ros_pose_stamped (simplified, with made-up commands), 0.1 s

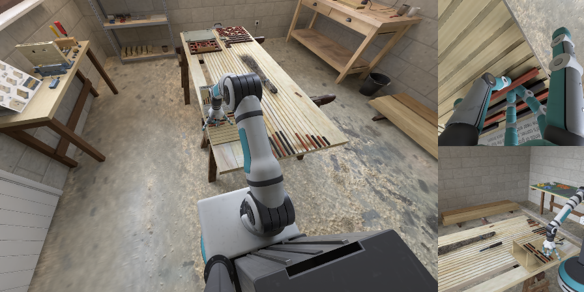R 692 5 776, 0 0 -100, 100 0 0, 11, tips 0 -14 146, 100 -33 140, 8 11 145, -7 11 145, -102 -33 139. Base. Head -15 56. Camera 12 169 1538, 54 -14 -83, -26 -97 0
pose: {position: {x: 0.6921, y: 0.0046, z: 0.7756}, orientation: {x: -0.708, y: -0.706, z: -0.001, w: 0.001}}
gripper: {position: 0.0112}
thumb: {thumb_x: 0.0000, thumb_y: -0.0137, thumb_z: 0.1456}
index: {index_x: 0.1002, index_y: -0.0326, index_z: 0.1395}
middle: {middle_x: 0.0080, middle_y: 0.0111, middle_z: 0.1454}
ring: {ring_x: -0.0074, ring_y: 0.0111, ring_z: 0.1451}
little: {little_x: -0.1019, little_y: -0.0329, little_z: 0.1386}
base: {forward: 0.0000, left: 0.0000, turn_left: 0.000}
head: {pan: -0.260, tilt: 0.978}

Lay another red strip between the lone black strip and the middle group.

pose: {position: {x: 0.6918, y: 0.0046, z: 0.7765}, orientation: {x: -0.708, y: -0.706, z: 0.000, w: 0.002}}
gripper: {position: 0.0000}
thumb: {thumb_x: 0.0000, thumb_y: -0.0062, thumb_z: 0.1409}
index: {index_x: 0.0964, index_y: -0.0317, index_z: 0.1414}
middle: {middle_x: 0.0045, middle_y: 0.0048, middle_z: 0.1415}
ring: {ring_x: -0.0038, ring_y: 0.0048, ring_z: 0.1412}
little: {little_x: -0.0992, little_y: -0.0320, little_z: 0.1404}
base: {forward: 0.0002, left: 0.0001, turn_left: 0.000}
head: {pan: -0.257, tilt: 0.978}
